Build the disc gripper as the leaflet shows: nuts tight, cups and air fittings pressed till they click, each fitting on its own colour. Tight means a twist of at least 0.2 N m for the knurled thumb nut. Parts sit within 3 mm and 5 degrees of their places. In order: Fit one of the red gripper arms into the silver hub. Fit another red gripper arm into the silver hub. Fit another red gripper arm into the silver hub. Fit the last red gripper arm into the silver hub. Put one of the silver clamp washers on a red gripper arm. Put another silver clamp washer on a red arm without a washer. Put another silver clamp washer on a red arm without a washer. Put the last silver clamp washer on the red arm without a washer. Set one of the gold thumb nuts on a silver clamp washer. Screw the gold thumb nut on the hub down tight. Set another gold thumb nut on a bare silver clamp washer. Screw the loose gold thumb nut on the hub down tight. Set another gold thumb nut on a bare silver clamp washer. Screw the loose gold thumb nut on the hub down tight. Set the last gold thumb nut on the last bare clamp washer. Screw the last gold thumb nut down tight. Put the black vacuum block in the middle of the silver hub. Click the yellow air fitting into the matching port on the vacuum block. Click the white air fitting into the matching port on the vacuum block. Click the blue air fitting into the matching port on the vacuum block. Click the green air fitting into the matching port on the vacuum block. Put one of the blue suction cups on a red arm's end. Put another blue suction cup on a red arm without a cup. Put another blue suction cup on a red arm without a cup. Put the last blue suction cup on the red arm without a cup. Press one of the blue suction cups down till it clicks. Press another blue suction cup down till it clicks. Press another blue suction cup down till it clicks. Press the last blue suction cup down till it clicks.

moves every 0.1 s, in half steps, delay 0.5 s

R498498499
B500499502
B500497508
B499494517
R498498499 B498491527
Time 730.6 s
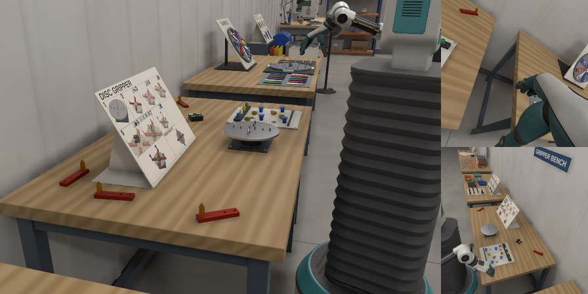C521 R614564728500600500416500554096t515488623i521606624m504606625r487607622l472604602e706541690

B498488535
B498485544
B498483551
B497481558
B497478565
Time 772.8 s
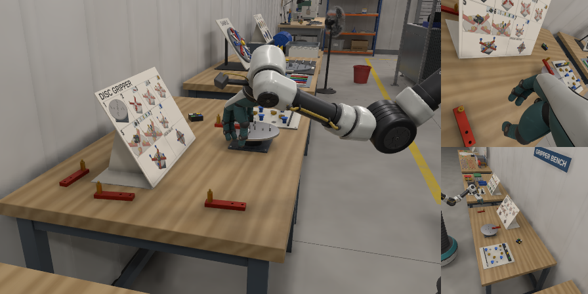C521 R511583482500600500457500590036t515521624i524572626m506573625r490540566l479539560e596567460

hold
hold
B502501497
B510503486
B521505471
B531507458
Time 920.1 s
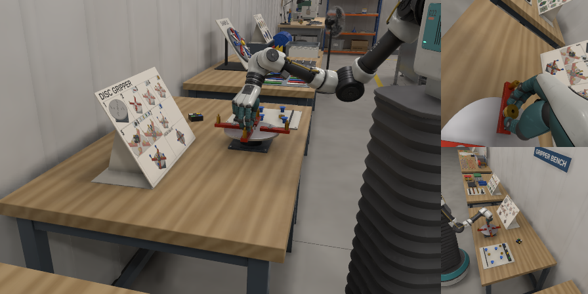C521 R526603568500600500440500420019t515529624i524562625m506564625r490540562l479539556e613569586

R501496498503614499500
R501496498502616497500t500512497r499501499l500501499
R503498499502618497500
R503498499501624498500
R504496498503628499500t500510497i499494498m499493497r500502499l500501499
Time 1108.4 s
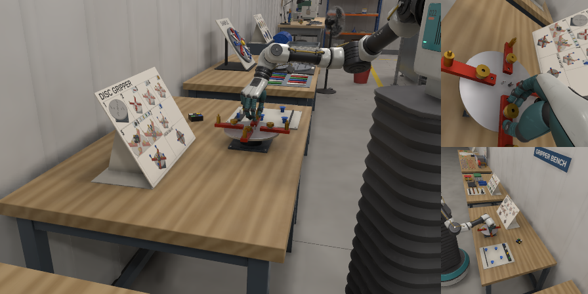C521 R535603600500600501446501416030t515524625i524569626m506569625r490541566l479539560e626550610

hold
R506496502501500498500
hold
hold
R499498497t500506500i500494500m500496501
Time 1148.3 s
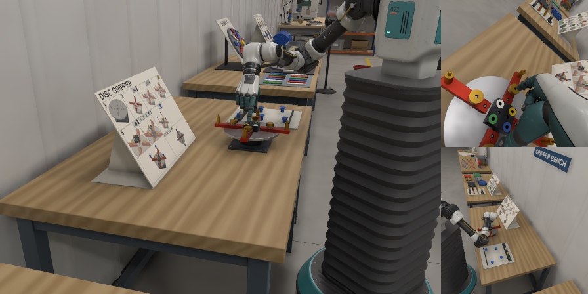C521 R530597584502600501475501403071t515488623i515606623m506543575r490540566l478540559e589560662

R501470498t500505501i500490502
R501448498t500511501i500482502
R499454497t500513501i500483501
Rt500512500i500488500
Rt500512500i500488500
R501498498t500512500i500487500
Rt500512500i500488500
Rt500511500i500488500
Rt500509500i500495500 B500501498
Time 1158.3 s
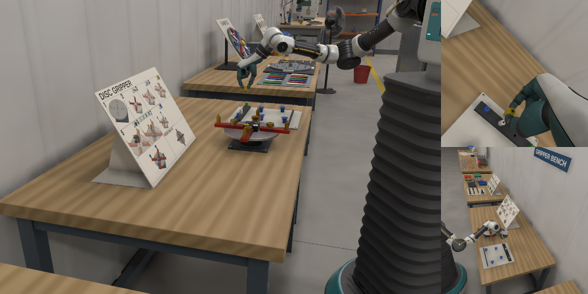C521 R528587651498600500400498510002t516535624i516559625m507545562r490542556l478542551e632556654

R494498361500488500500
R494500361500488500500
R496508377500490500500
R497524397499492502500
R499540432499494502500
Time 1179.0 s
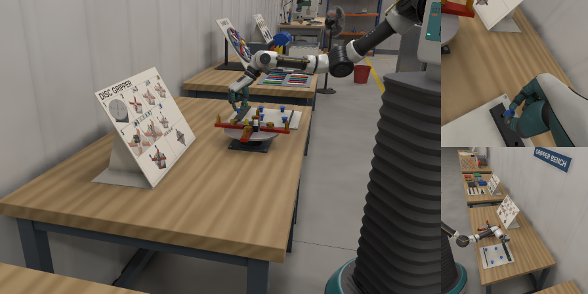C521 R521610651500600500405500470002t515533624i516557625m506544571r490540563l479539556e622559643

R502426489m500500497l500501499
R505406474r499501499
R507406447
R510420413m500501499r499501499l500501499
R511446390
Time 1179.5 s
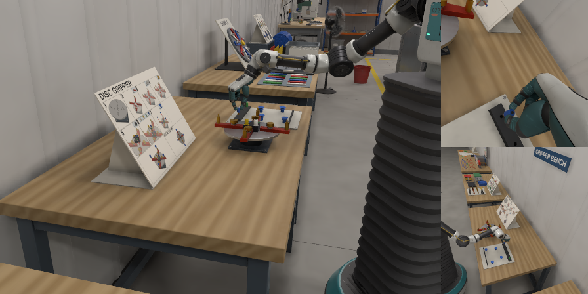C521 R521608650500600499405500470002t515533624i516557625m507544566r491541558l479540552e622559643

R511468375
R511486372501498498500
R510494370
R510496370
R511498372500500500500
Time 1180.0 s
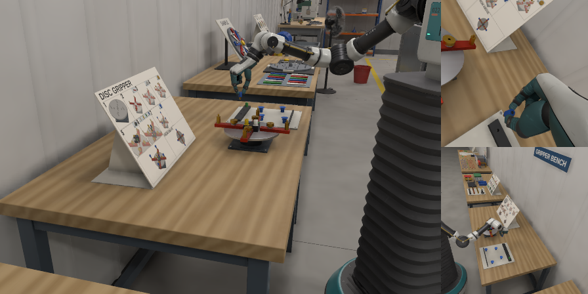C521 R522589639500600500405500470002t515533624i516557625m507545563r490542557l478541551e623558646

R511504382
R510518398
R508534426
R506546458
R504542483
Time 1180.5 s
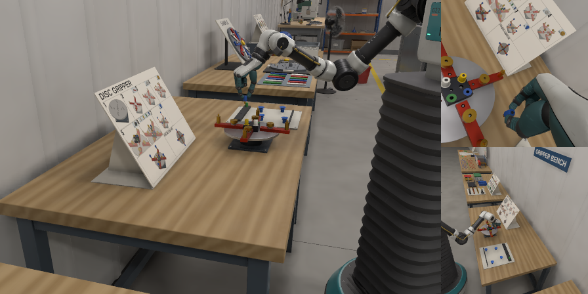C521 R525586607500600500405500469003t515533624i516557625m507545563r490542556l478541551e620569625

R502522497
hold
hold
hold
R504500498
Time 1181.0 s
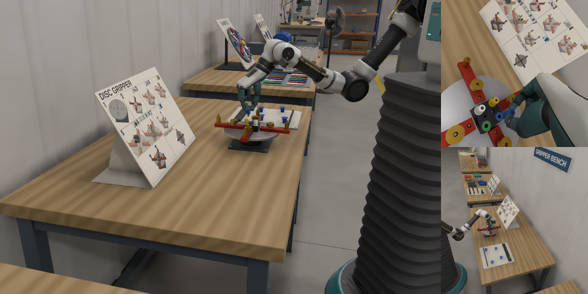C521 R527594589501600500405501469003t515533624i516557625m507545563r490542556l478541551e622575603

R504504498499502502500
R503506499
R501506498
R501506498
R502508497
R503508499
R503508499
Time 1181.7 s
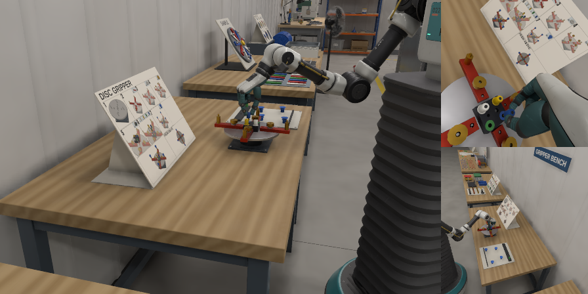C521 R527596588500600500405500469003t515533624i516557625m507545563r490542556l478541551e623576602

hold
hold
hold
Rt502518493i503483493m500500501l500500501
R504500498t504528488i505474487
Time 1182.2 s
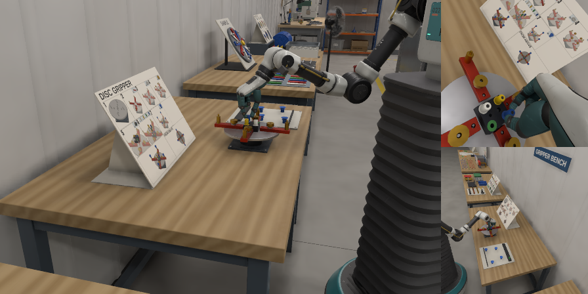C521 R527599588500600500405500470003t515533624i516557625m507545563r490542556l478541551e624576602

Rt504529487i506473486r500501500
R503502499i506472486m500500499
R501508498r500501499l500500499
R501514498
R501520498
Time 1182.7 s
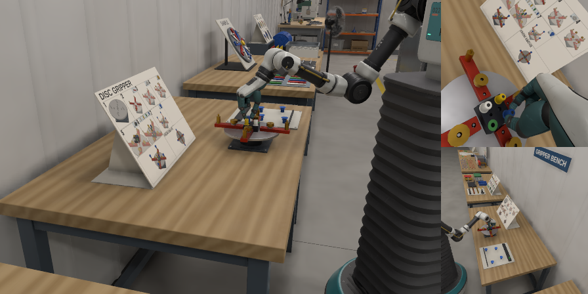C521 R527600588500600500405500470002t515534624i516557625m507545563r490542556l478541551e624576602

R503526499
R503530499
R503532499t503528488i506471485
R501532498
hold
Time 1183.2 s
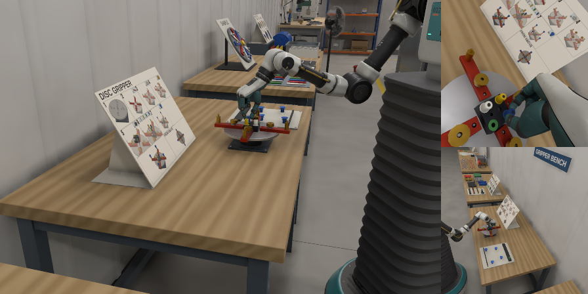C521 R527600588499600500405499470001t515535623i516557625m507545563r490543556l478542551e625576602

R503524499
R503516499
R503506499
R503498499
R504498498
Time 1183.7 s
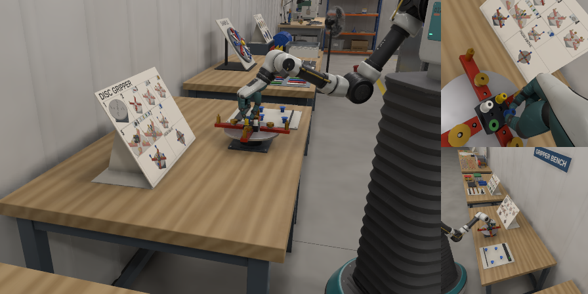C521 R527601588498600499405498470001t515535623i516556625m507545563r490543556l478541551e625577602

R504498498
R504498498
hold
hold
Rt502515495i503485494
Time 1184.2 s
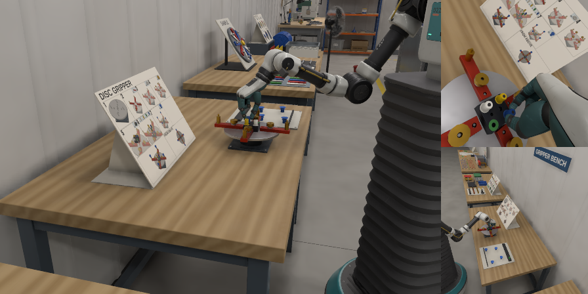C521 R527600588499600499405499470001t515534624i516556625m507545563r490543556l478541551e625577602

R501498498500498500500t501500500i500499500
Rt500498500i499502500
R503496499t500496500i499504500
R503478499502502501500t500495500i499508500m500500502r500499502l500500501
R502458504t500495500i499509500m500497504r501497504l501497503
R504440527500508500500t500498500i499506500m500500505r500499505l501498505
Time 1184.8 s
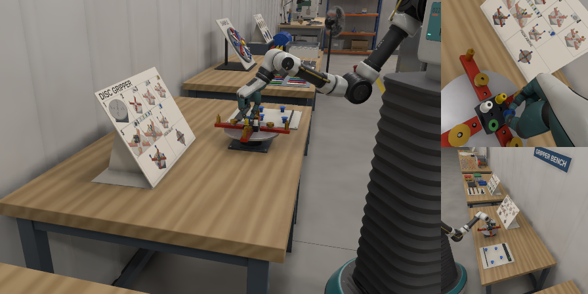C521 R527600588500600500405500470002t515534624i516556625m507545563r490543556l478541551e625577602

R507440558500512500500i500502500m500498505r500499503l501499503
R509456595500520500500m499500507r500501504l501500502
R511478620500524500500l500501503
R512492633500528500500r500501503
R513494636500528500500m500501502r500500502l500500503
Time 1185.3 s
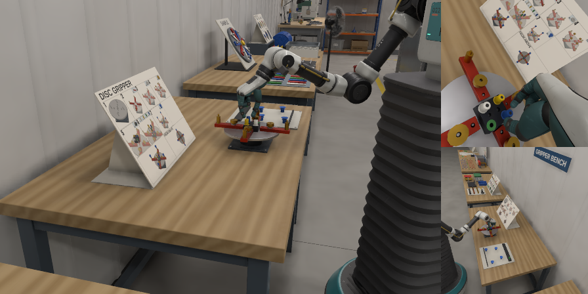C521 R527597589499600500405499470011t515527624i515564625m507544565r490542558l478541552e624576602

R512496633500530500500
R512496633500532500500r500499501
R513496631500534500500
R513496636500534500500r500499501
R511496635500534500500
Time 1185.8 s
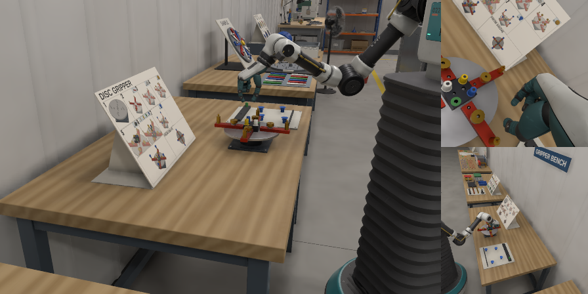C521 R528589612500600500401500486013t515527624i515567625m506543573r490542563l478540557e625572624

R511496635502534501500
R511498635502532501500
R512504633500532500500
R511518628500530500500
R511538620502528501500
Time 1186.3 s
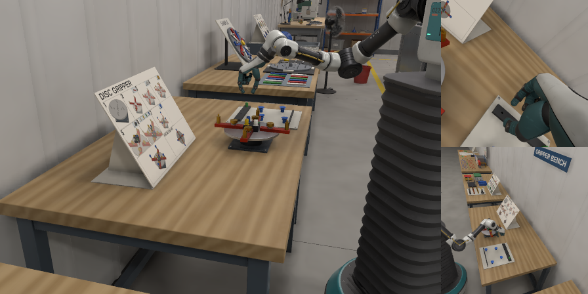C521 R530589646500600500401500514013t515527624i515567625m506544574r490541565l478539559e633560651

R508560592502522501500
R507576562503518499500
R504578529501512498500
R503566507502508501500
R502538497502504501500
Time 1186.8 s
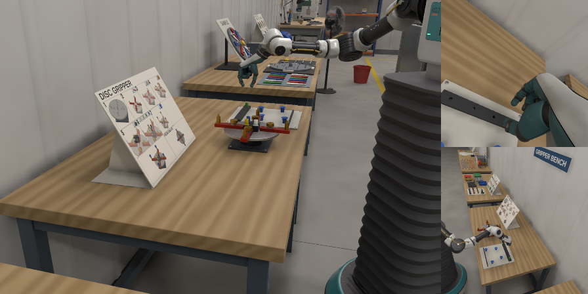C521 R532591679500600499409500540013t515527624i515567625m506544574r490540566l478539559e636547663

hold
hold
hold
hold
R501508496
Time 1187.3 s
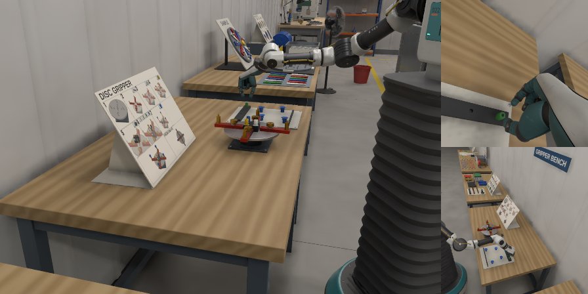C521 R533607695500600499415500553013t515527624i515567625m506544574r490540566l478539559e631553656

R501518496
R501522496
R501516498
R503512499
R503508499
hold
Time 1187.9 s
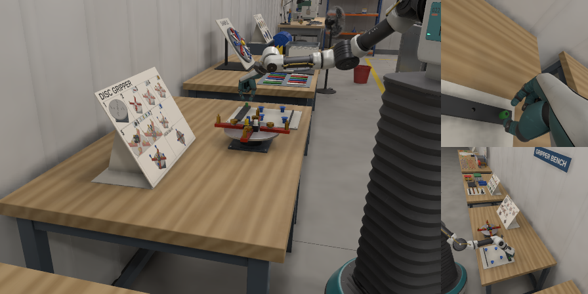C521 R533610694500600500416500554013t515527624i515567625m506544574r490540566l478539559e631555655

R502498497
hold
hold
hold
R504496498t500504500i500496500
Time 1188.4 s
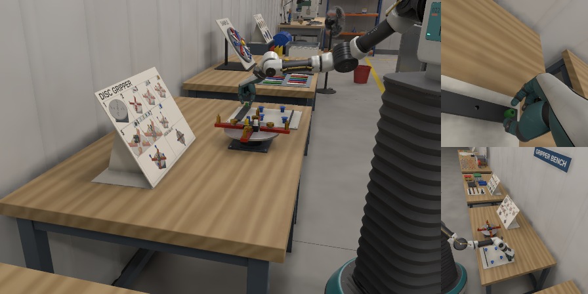C521 R533615694500600500415500553013t515527624i515567625m506544574r490540566l478539559e629556652

R504496501
Ri500496500
R503494499t500503500i500496500
Ri500496500
Rt500503500i500496500
R502494497t500503500i501495500
R502490497t500499500i500499500
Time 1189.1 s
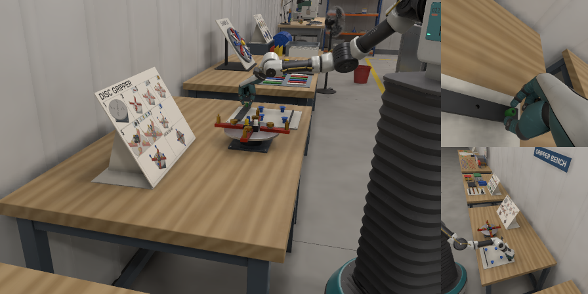C521 R533616694500600500416500553008t515530624i515564625m506544574r490540566l478539559e629556652

R504484498t500503499i500496498m500500499
R503478499t501508498i501492497m500500497r500500497l501500498
R501472498t501512497i502490497
R502472497m500500497r500500497l501501497
R504480498i502490497m500500497r500500497
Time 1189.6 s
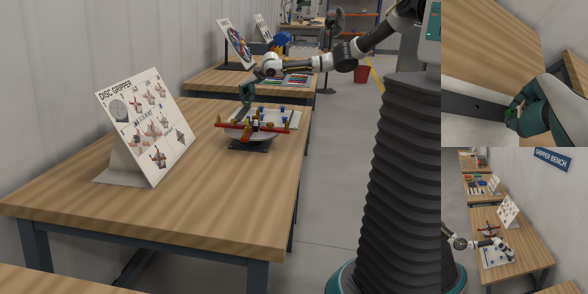C521 R533615694500600500416500554003t515533624i516559626m506544574r490540566l478539559e629556652

R502488497m500500497l500500498
Ri501489496m500500497r500500497l500500498
Rm500500497l500500498
Rm500500497r500500497l500501498
R503480499500498500500
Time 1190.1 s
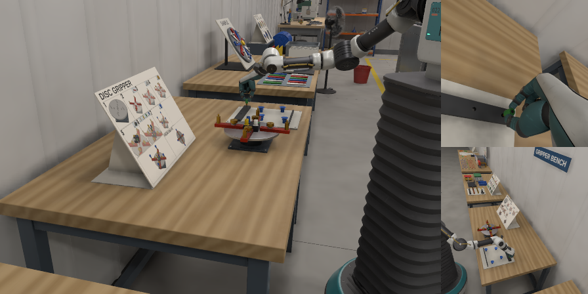C521 R533610694500600500416500554002t515534624i516558625m506544571r490540562l479540556e630555655

R504452498500494500500m500500497r500501498l500501498
R503420488502488501500
R502400468502482501500
R502404436500476500500i502490497m500501498r499501499l500501499
R502424403498470499500
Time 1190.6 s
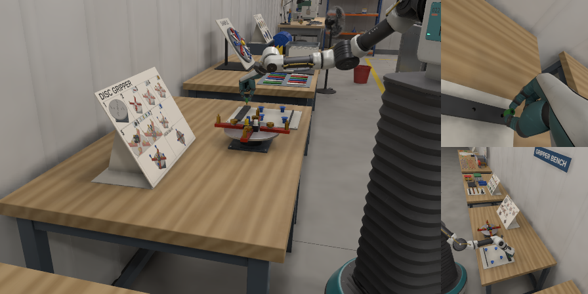C521 R533610694500600500416500554002t515534624i516558625m506544566r490540558l479541553e631554655

R502452379498468499500
R502472367500466500500
R501488361500464500500
R502496364500462500500
R500498363498462499500
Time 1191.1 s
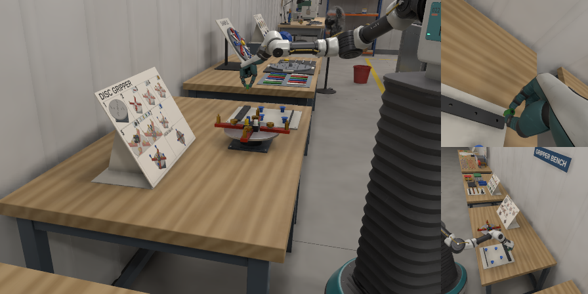C521 R533591686499600501409499541002t515534624i516558625m506545563r490542557l478542551e636545665

R502496364500462500500
R500496363500462500500
R500498363500462500500
R500498363500462500500
R502498364500464500500
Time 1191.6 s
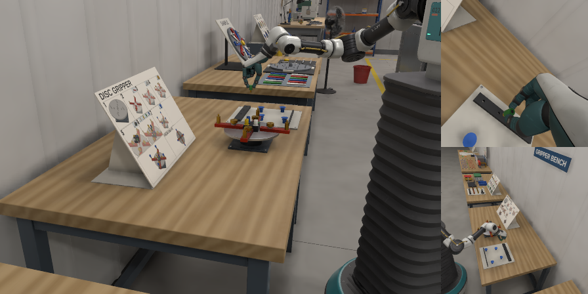C521 R534587654499600501401499512002t515534624i516558626m506545562r490542556l478542551e638548664

R502496364500466500500
R502496364500468500500
R501504376500472500500t502511496r500501499
R502518389500476500500
R503534420500482500500
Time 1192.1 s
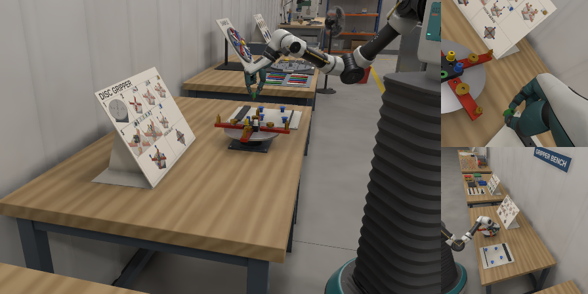C521 R534587621498600501402499480002t515534624i516558626m506545562r490542556l478542551e633566643

R503546456499488502500
R502542482
R503522495
R502504497500500500500
hold
